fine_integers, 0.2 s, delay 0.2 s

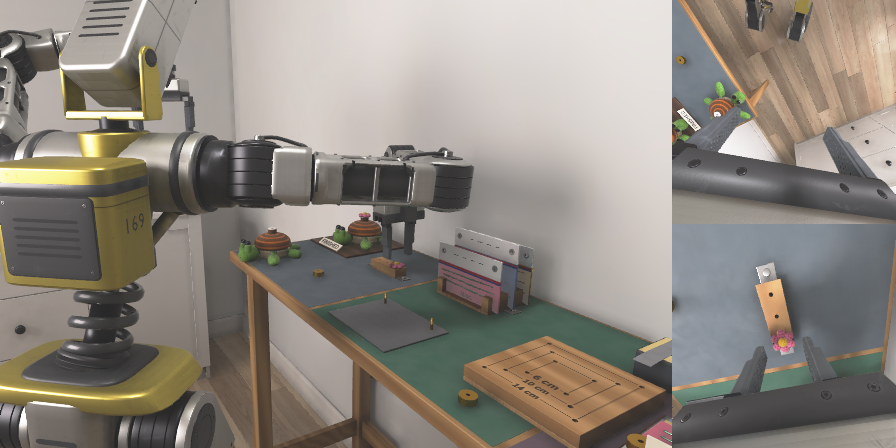R 426 -421 59, 0 0 -100, 64 -77 0, 48. L 389 108 317, 0 0 -100, 0 100 0, 110. Base. Camera -662 -463 383, 96 16 -23, 17 -99 0
42623,-42054,5934,29530,10706,-27,4785,38888,10787,31675,-16,31413,-15,11000,0,0,0

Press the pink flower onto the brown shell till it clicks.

42570,-41976,3513,29529,10708,-35,4785,38896,10773,31668,-14,31415,-12,11000,1,1,0
